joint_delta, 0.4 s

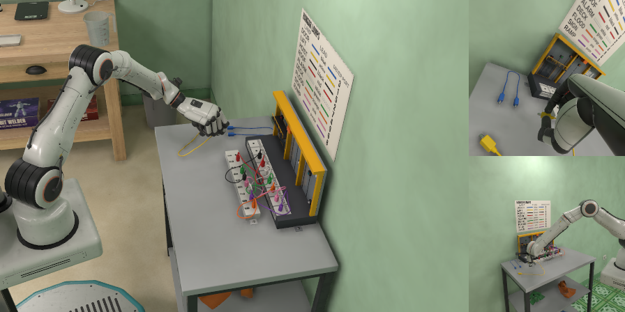R joints -38 48 85 130 -71 -33, 720 264 851, 27 -19 -95, 68 -66 32, 0, tips 24 52 155, 26 79 157, 9 64 89, -14 61 80, -31 60 73. Torso joints 510. Base. Camera 66 -1074 2033, 37 66 -65, 89 -45 4

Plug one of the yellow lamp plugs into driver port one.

R514491517441502375501t503514493i503485492m500500500r500500500l501499500 B500500500
